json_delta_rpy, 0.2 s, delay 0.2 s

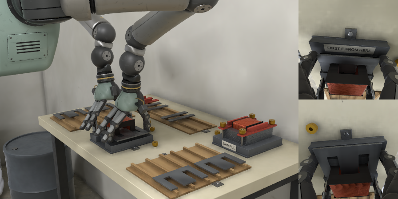R 358 -71 41, -1 14 -99, -100 -1 1, 119, tips 0 -69 145, 23 103 129, 0 67 148, -23 103 129. L 355 39 40, -1 -21 -98, 100 1 -1, 119, tips 0 70 145, 23 -101 131, 0 -67 147, -23 -102 130. Base. Camera -221 -1081 470, 53 81 -27, 83 -55 -3

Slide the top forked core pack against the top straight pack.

{"right": {"position": {"x": -0.1, "y": -0.5, "z": 0.1}, "grip": 1.00}, "left": {"grip": 1.00, "thumb": {"thumb_x": 0.0, "thumb_y": -1.5, "thumb_z": -0.6}, "index": {"index_x": 0.0, "index_y": -0.4, "index_z": -1.0}, "middle": {"middle_x": 0.0, "middle_y": 0.9, "middle_z": -1.0}}}
